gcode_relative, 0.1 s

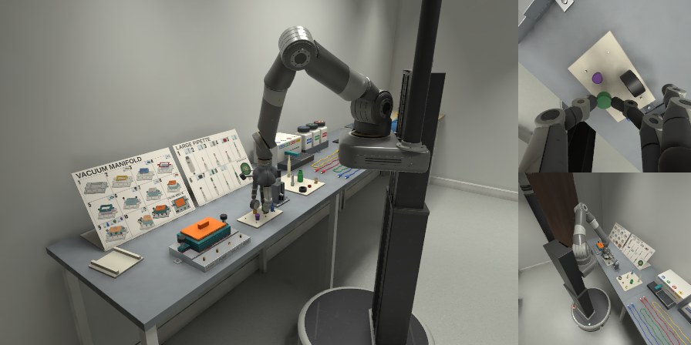R 445 57 862, 0 0 -100, 40 -92 0, 21, tips 0 -25 175, 30 104 172, 0 20 177, -30 99 174. Base. Camera 171 1300 1467, 22 -91 -34, -97 -23 -1

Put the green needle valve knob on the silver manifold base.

G91 G1 X4.1 Y15.2 Z8.6 A0.0 B0.0 C-1.9 S6.8
M100 (index) 0.0 -1.1 0.9
M100 (ring) 0.0 -1.0 0.5
